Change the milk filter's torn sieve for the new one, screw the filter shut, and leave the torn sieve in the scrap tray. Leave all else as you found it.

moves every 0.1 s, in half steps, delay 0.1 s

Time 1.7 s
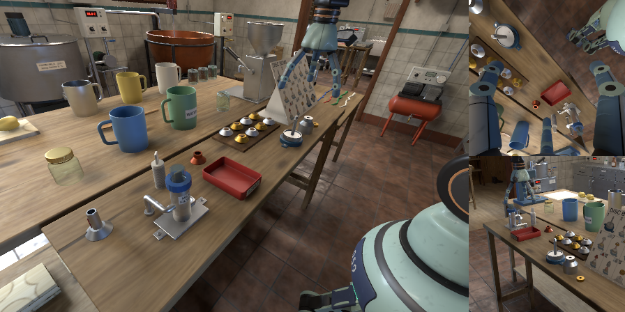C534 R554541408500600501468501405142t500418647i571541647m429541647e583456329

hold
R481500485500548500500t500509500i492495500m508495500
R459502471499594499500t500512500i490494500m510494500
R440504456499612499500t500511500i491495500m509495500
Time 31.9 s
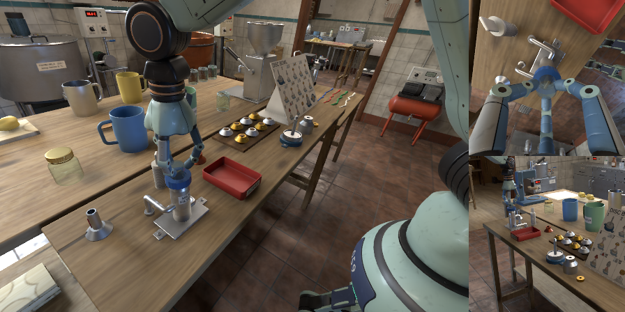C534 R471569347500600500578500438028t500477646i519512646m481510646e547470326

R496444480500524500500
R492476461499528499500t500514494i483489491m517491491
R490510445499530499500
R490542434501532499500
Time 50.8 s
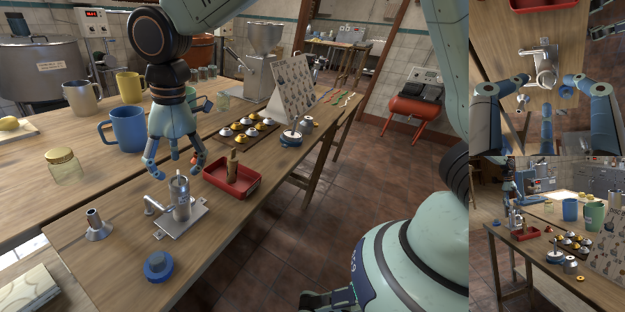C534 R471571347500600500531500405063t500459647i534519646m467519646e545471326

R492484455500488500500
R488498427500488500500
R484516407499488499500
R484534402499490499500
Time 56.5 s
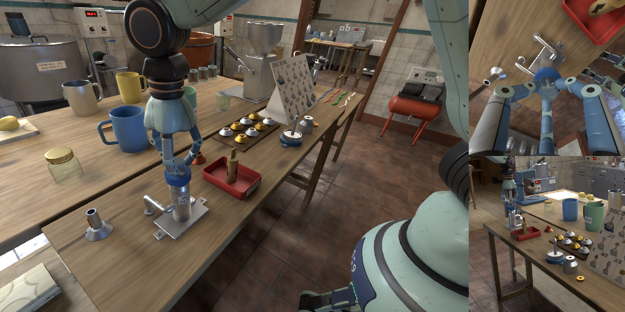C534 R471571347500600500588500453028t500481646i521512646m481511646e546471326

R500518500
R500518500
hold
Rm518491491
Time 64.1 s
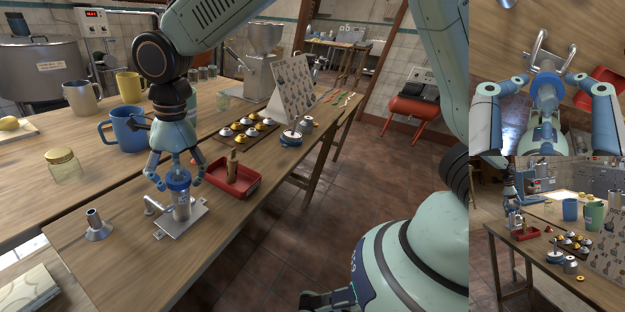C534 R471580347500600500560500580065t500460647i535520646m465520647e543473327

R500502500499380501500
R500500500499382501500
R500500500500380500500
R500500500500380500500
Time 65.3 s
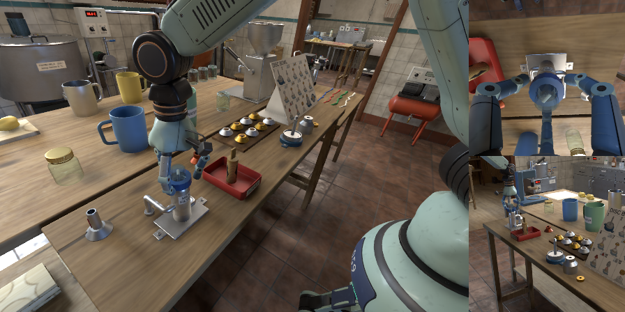C534 R471580347500600500411500455065t500460647i535520646m465520647e543473327

R500500500500380500500
R500500500499382501500
R500500500499380501500
R500500500500384500500
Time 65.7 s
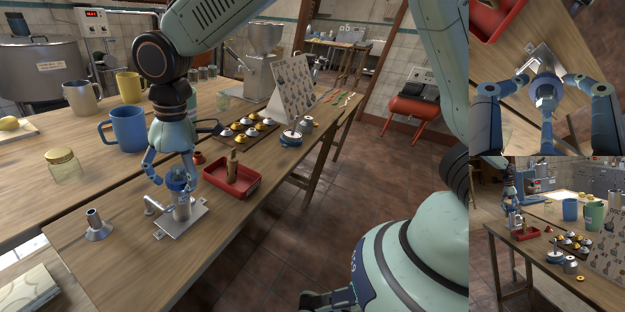C534 R471580347500600500480500402065t500460647i535520646m465520647e543473327

R500500500500380500500
R500500500500382500500
R500500500499382501500
R500500500499390501500
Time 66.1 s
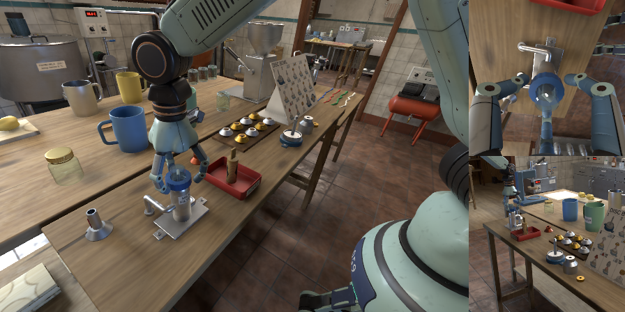C534 R471580347500600500564500423065t500460647i535520646m465520647e543473327

R500500500500430500500
R500500500500476500500
R500500500500496500500
hold
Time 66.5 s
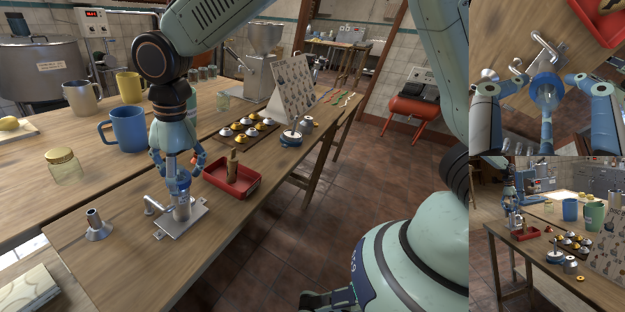C534 R471580347500600500590500456065t500460647i535520646m465520647e543473327

Rt500505500i496498500m504498500
R500500500500504500500
R500500500500508500500t500505500i496498500m504498500
R500500500500516500500t500505500i496497500m504497500
R500500500500528500500t500500499i499499500m504497500
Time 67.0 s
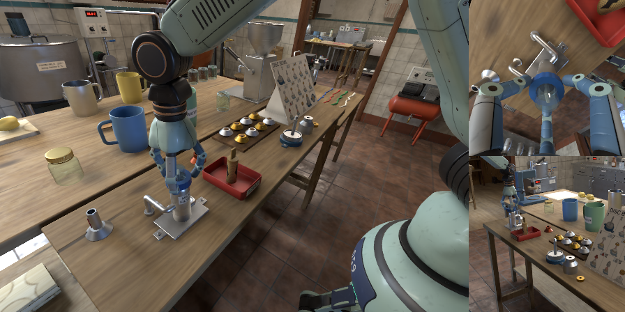C534 R471580347500600500589500454057t500464647i532518647m468519647e543473327

R500500500500562500500t500499500m504497500
R500500500500598500500t500509498i489494497m510494497
R500500500501614499500t500520495i478488492m520488492
R500500500501618499500t500526490i471484486m528483486
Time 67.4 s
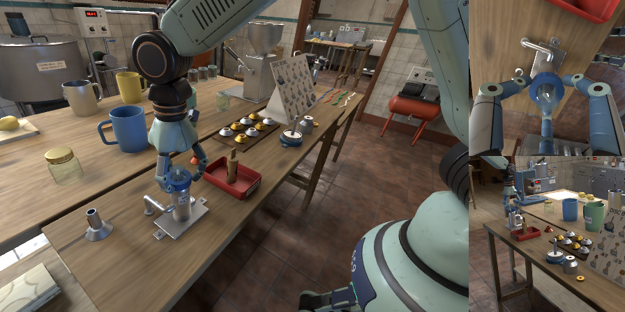C534 R471580347500600500559500419054t500464647i531517647m471517647e543473327

R500500500500618500500
R501500499500618500500i472483486m527483486
R501500499501618499500i473483486
R501498499501620499500t500523491
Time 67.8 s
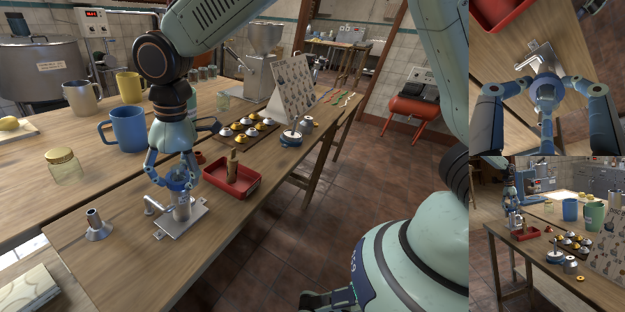C534 R471580347499600500475500403051t500466646i529518646m472517646e543473327

R501498499500618500500
R501500499500618500500
R501498499499618499500
R501498499500620497500
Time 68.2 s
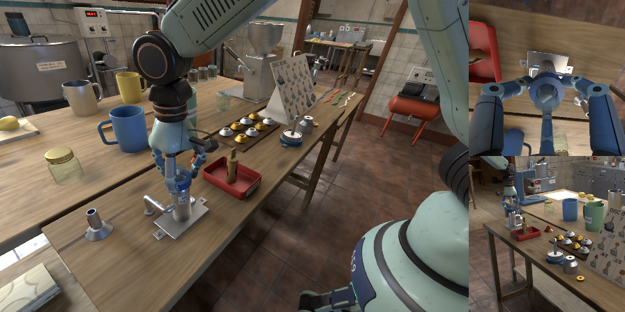C534 R471580347499600500409500458051t500466646i529517646m471517646e543473327

R501498499501618499500
R501498499500618500500i474482487
R501498499500618500500
R500498497501620499500
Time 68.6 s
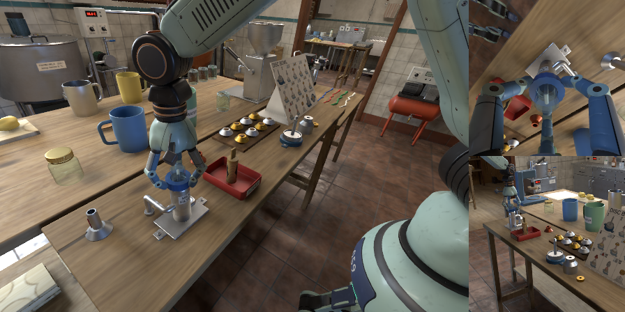C534 R471580347500600500410500544051t500466646i529518646m471517646e543473327

R500498497501618499500
R501498499500620500500
R500500500500618500500
R499500499500618500500
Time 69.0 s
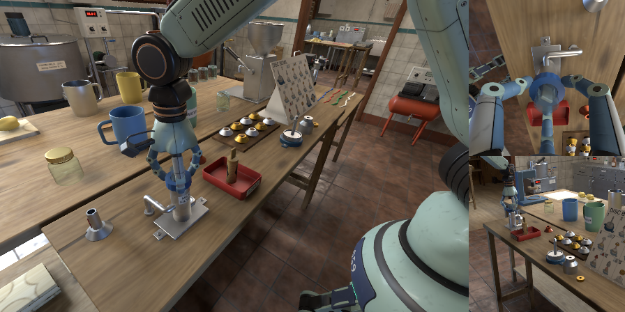C534 R471580347500600500478500598051t500466646i529517646m472517646e542473327

R499498499500618500500
R500498500501618499500
R500498500501616499500
R499498499500618500500i474481487m526482486
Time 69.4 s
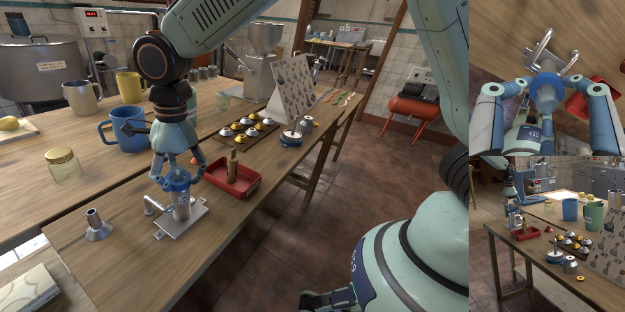C534 R471581347500600500562500579051t500466646i529517646m472517646e542474327

R500498500500620500500
R500498500501610499500
R500498500501568499500
R500498500500526500500
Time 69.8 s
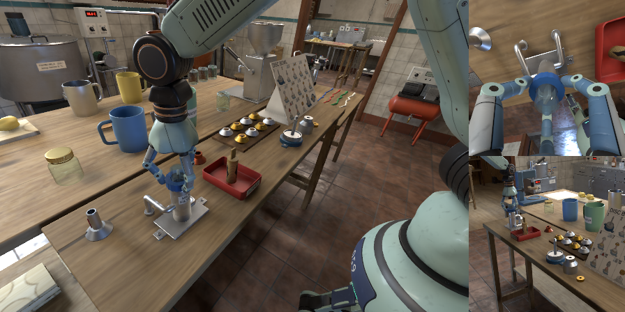C534 R471581347500600500600500504051t500466646i529517646m472517646e542474327

hold
hold
R500498500500502500500t500512497i486490495m514490495
Rt500501500i499500500m501500500
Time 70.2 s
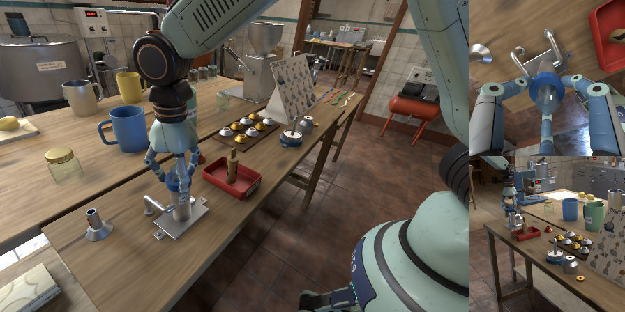C534 R471581347500600500600500493051t500466646i529517646m472517646e542473327

R500498500500492500500t500498500i502501500m498501500
R500500500499472499500t500496500i503502500m497502500
R500500500499434499500t500495500i504502500m495503500
R500500500500400500500i504502500
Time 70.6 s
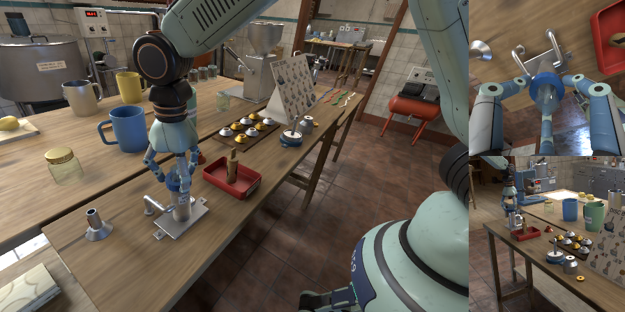C534 R471580347500600500600500501057t500463647i532519647m469518647e542473327

R500500500500384500500t500498500
R500500500499382501500i501500500
R500500500499384501500m499500500
R500500500499380501500
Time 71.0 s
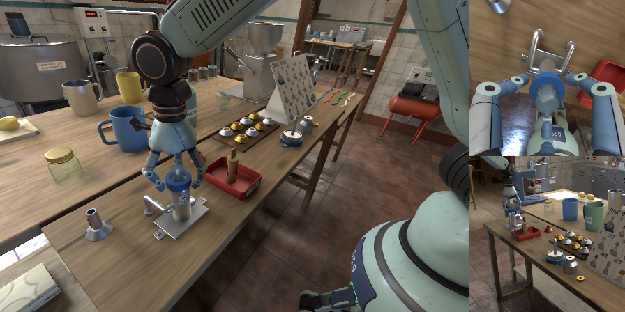C534 R471580347500600500568500573065t500459647i535520647m465520647e542474327

R500500500500380500500
R500500500500380500500
R500500500500382500500
R500500500499380501500
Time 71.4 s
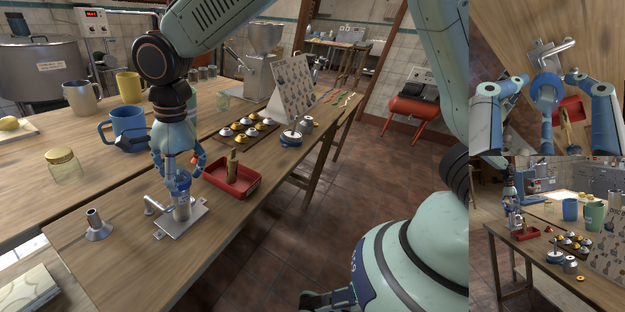C534 R471580347500600500486500599065t500459647i535520647m465520647e542473327

R500500500497382500500
R500500500499382499500
R500500500500382500500
R500500500499382501500
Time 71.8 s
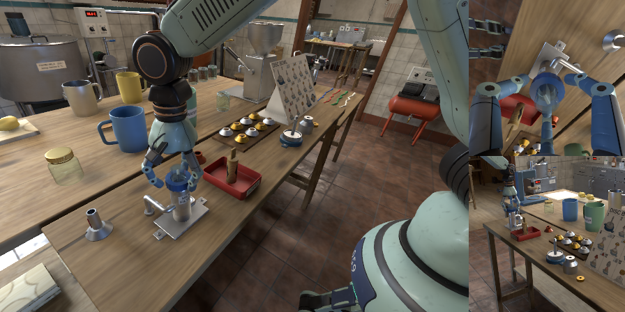C534 R471580347500600500414500550065t500459647i535520647m465520647e542474327

R500500500499380501500
R500500500500382500500
R500500500500380500500
R500500500500380500500
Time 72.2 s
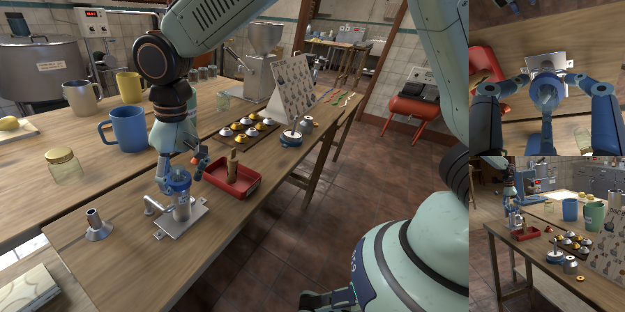C534 R471580347500600500406500465065t500459647i535520647m465520647e542473327

R500500500499382501500
R500500500499382501500
R500500500500380500500
R500500500500382500500
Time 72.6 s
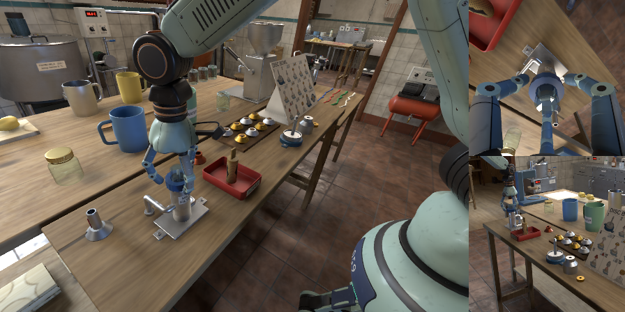C534 R471580347500600500470500405065t500459647i535520647m465520647e542473327

R500500500500382500500
R500500500499382501500
R500500500499380501500
R500500500500390500500
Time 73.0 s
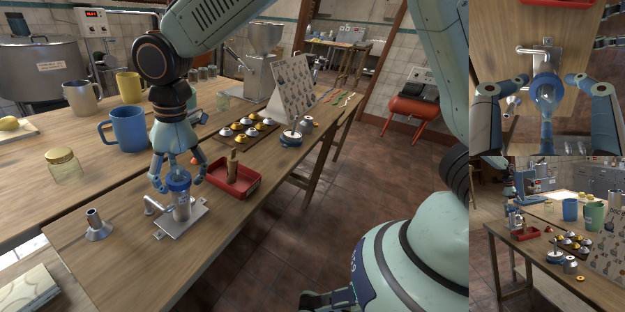C534 R471580347500600500555500416065t500459647i535520647m465520647e542473327

R500500500500430500500
R500500500500474500500
R500500500
hold
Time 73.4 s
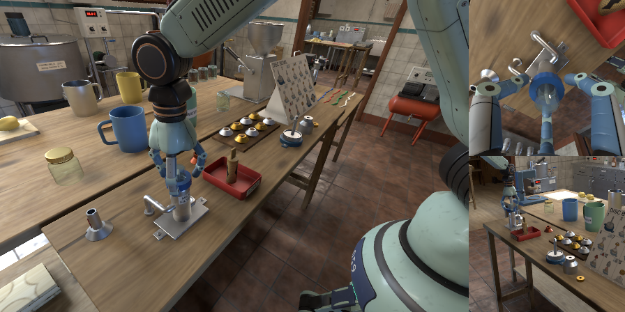C534 R471580347500600500590500456065t500459647i535520647m465520647e542474327

hold
hold
R500502500
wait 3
R500500500500504500500t500505500i496498500m505497500
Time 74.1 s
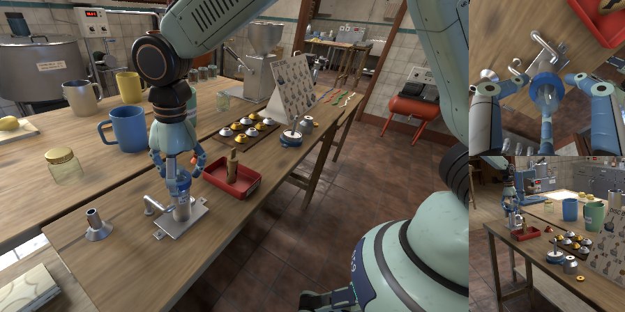C534 R471581347500600500590500456065t500459647i535520647m465520647e542474327

R500500500500508500500
R500500500500514500500t500505500i496498500
R500500500500526500500t500502500i496498500m505497500
R500500500500562500500t500500499i496498500m505497500
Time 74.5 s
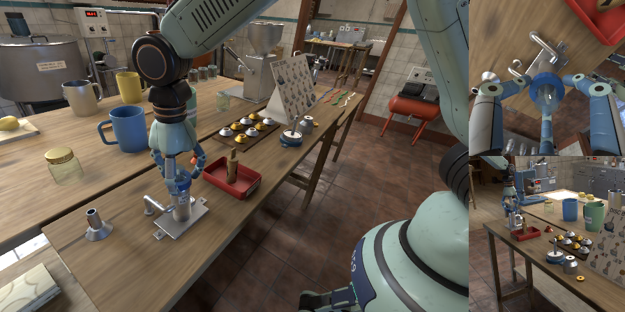C534 R471581347500600500587500450057t500463647i532518647m469518647e542474327

R500500500500598500500t500505499i495497499m505497499
R500500500501616499500t500515496i484491494m515490494
R500502500501620499500t500523492i474486488m525484487
R500500500500616500500t500524491i472485486m528482485
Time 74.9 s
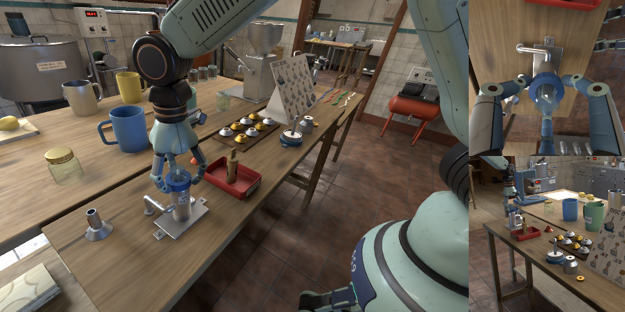C534 R471581347500600500539500408053t500465646i530517647m471518647e542474327

R500500500500618500500
R500500500501618499500
R500500500501620499500
R501500499500620500500
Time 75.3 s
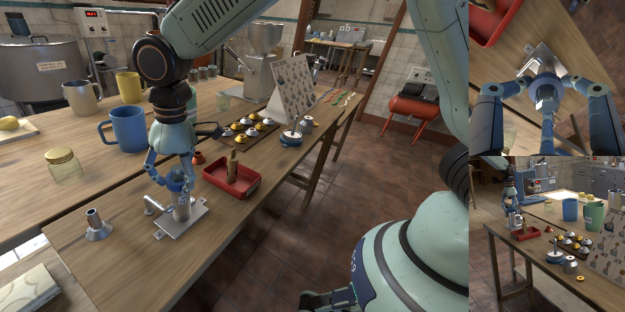C534 R471581347500600500455500411051t500466646i529516646m472517646e542474327

R501498499500620500500
R501500499500618497500
R501500499500618497500
R501498499500618500500
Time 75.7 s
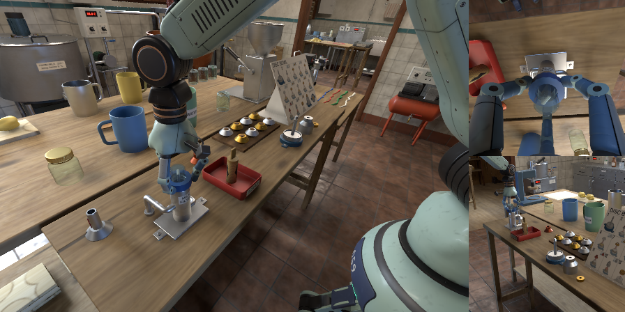C534 R471581347500600500402500479051t500466646i529516646m471517646e542474327

R501498499500616500500
R501500499500618500500
R501500499501618499500
R501498499501618499500i473485488m527481486
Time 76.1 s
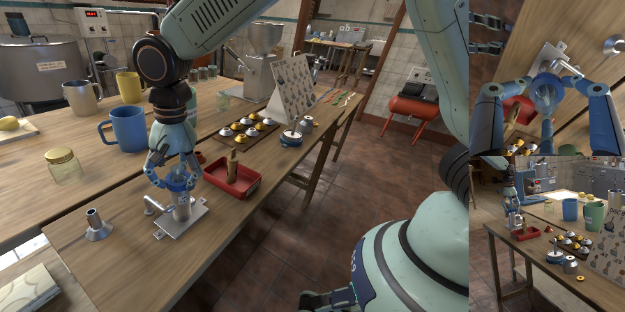C534 R471581347500600500422500563051t500466646i529517646m471517646e542474327

R501498499500620500500
R501500499500618500500
R501500499500618500500
R500498497500618500500
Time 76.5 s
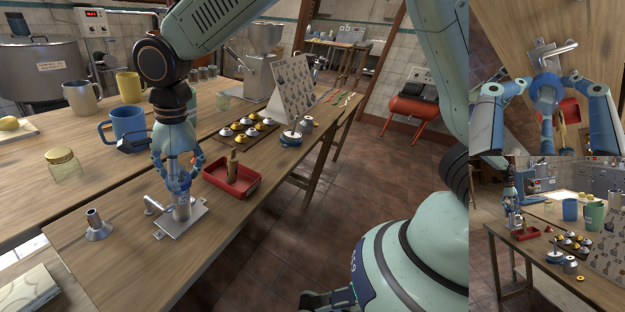C534 R471581347500600500500500600051t500466646i529517646m471517646e542474327

R500498497501620499500
R500500497501618499500
R500500497500618500500
R500498500500618500500
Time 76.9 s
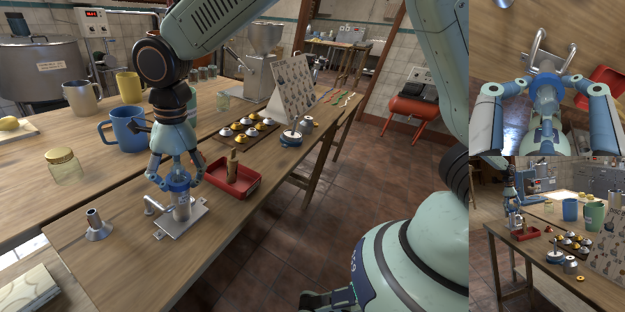C534 R471581347500600500578500563051t500466646i529517646m471517646e542474327

R500500500500612500500
R499500499501570499500i473486487m527480485
R499498499500524500500
R499498499500504500500
